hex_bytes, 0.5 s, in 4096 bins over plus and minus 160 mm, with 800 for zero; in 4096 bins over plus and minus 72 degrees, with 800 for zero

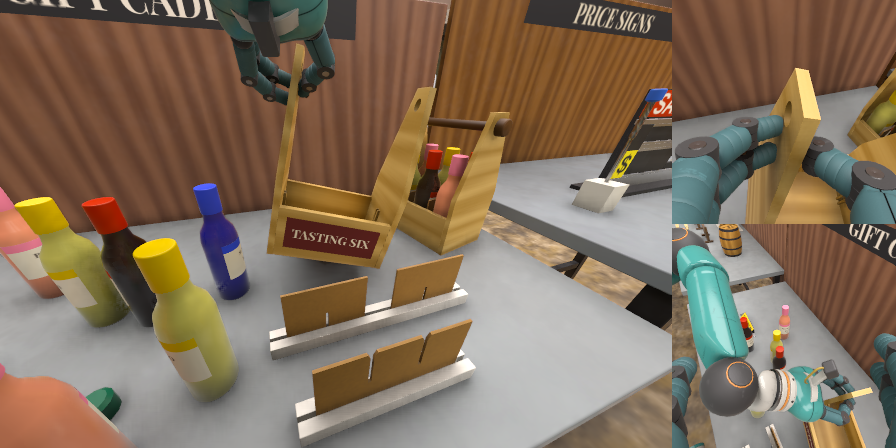R -8 -240 189, -85 50 16, 13 -9 99, 126, tips 0 -75 146, 12 74 147, -12 74 147. L -54 -16 332, -1 50 86, 100 1 1, 3, tips 0 11 146, 12 -7 145, -12 -11 146. Base. Head -22 29. Camera 283, 0 48 88, 100 0 0

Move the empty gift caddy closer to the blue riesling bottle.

8008008008008008000008008008008008008008008008007308437E67D7809809FFF800800800800800800800800800800800800800800
